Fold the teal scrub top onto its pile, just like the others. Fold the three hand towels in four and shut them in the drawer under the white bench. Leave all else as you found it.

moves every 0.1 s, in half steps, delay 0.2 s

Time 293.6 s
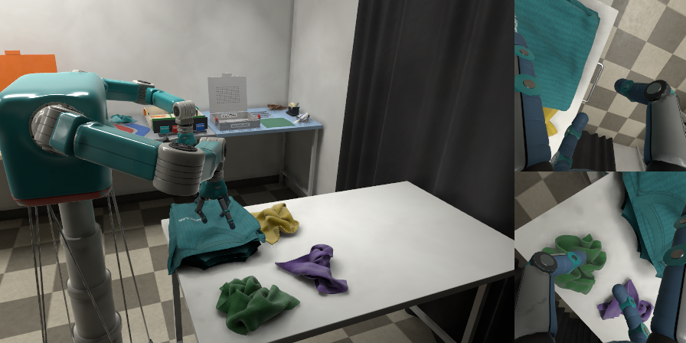C523 R473640499500600500577500564045t500471623i594500610m500529623r404500608e464573428 L434640610500600500400500502045t500530623i590500614m500471623r404500608e380581658

hold
hold
hold
R497498497t500497500m500503500 L498498487501498498500t500502500m500497500
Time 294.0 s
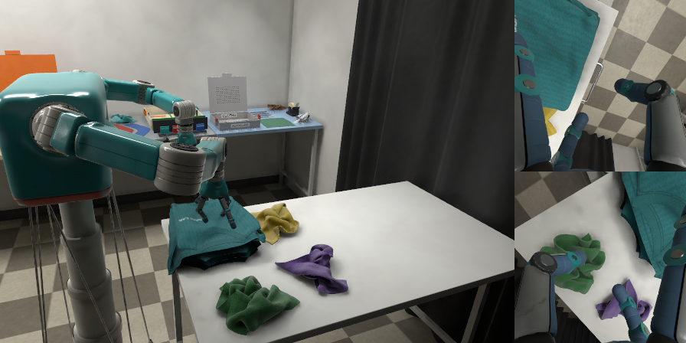C523 R474640499500600500577500564045t500471623i594500610m500529623r404500608e464573428 L434640609500600500400500501045t500530623i590500614m500471623r404500608e380581658

R492500493501502498500 L497500473
R487500489501504496500 L494502458501496498500
R484500486501506496500m500501500 L493504442501492496500
R481502481501508496500 L494506428500490494500
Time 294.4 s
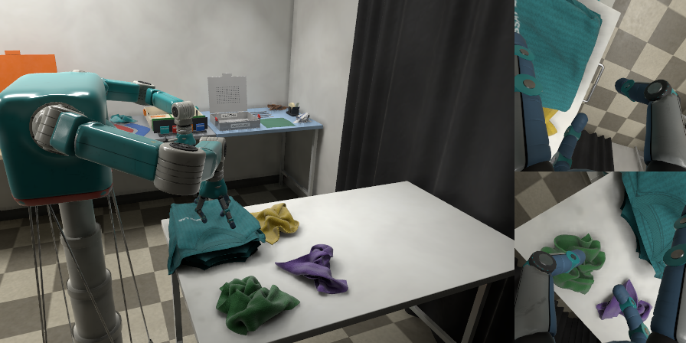C523 R473640498501600501577499563049t500468623i594500610m500531623r404500608e464573427 L434641606501600500400501499049t500531623i590500614m500469623r404500608e382583656

R478506479502508494500 L496510422500490494500
R476508477502508494500 L495514418502490494500
R475508476504508495500 L497516418502488494500
R475508476504508495500 L499516419500488494500
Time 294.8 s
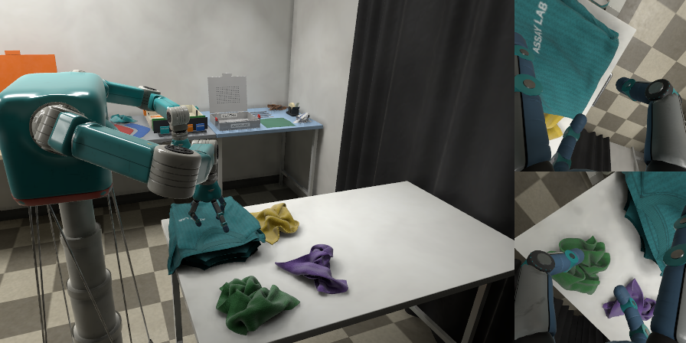C523 R469642494504600502581495559051t500468623i594500610m500532623r404500608e461573422 L433643591505600501400505492050t500531623i590500614m500468623r404500608e391589648

R473510475502506494500 L499518419500490494500
R473512475502506494500 L501522420503490492500
R473514475504508495500 L503522420503488492500
R473514474504508495500 L505522421500488494500
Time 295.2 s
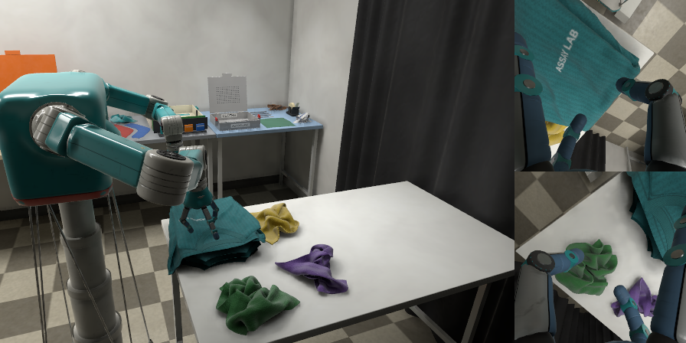C523 R464644489509600503583491555051t500468623i594500610m500532623r404500608e458574416 L433648573509600503402509484050t500531623i590500614m500468623r404500608e400596635

R471514473502508494500 L506526422500490494500e529524430
R469516472503508492500 L508528424500490494500e527520429
R469518472505510493500 L510528425500490494500
R470522470505510493500 L511532426501492492500
